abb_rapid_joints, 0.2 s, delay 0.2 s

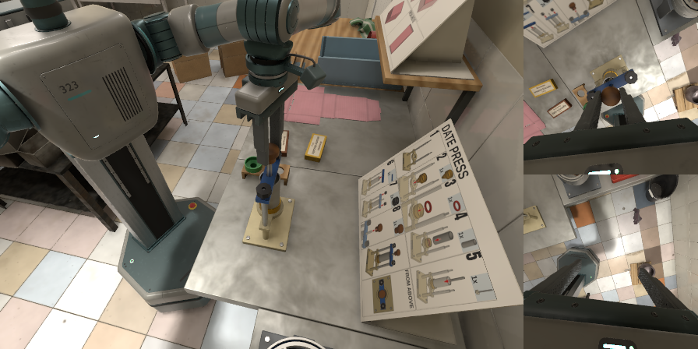R joints -12 132 30 105 -47 90 -149, 468 -393 1242, 0 0 -100, 0 -100 0, 128. L joints 103 31 -81 108 -74 101 -96, 536 112 1096, 0 0 -100, 7 -100 0, 40. Torso joints 676. Base. Camera 774 -206 1473, -42 51 -75, 80 61 -3
T_ROB_R: MoveAbsJ [-12.5,132.4,30.3,104.7,-47.1,90.1,-148.9], vmax, fine, tool0;
T_ROB_R: g_MoveTo 128.0;
T_ROB_L: MoveAbsJ [103.2,31.0,-81.2,108.5,-74.3,100.6,-95.9], vmax, fine, tool0;
T_ROB_L: g_MoveTo 39.7;
Set_torso [676.5];
Set_base [0.0,0.0,0.0];

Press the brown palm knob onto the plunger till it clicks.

T_ROB_R: MoveAbsJ [-12.5,132.3,30.2,104.9,-47.2,90.0,-148.8], vmax, fine, tool0;
T_ROB_L: MoveAbsJ [102.7,30.7,-82.1,108.5,-75.1,100.1,-95.9], vmax, fine, tool0;
T_ROB_L: g_MoveTo 29.7;
Set_torso [678.0];
Set_base [-0.2,0.0,0.0];
